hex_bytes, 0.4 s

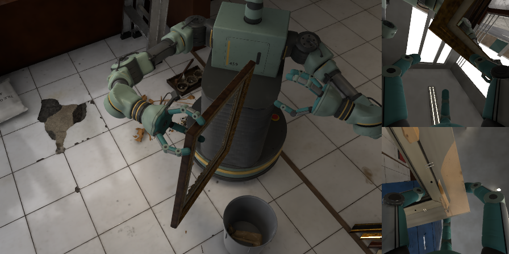R 0 700 482, 85 0 -52, -30 -81 -50, 75, tips 0 -46 146, 43 20 146, -35 25 146. L 271 712 673, -87 -9 49, -34 82 -46, 107, tips 0 61 147, 54 -31 146, -53 -31 147. Camera 1713, -1 81 59, 100 1 0

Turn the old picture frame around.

80680C7FB7AF79B9729418008008007ED8208007FA7E180092475D89180B91A9F9406800800800800800800800800800
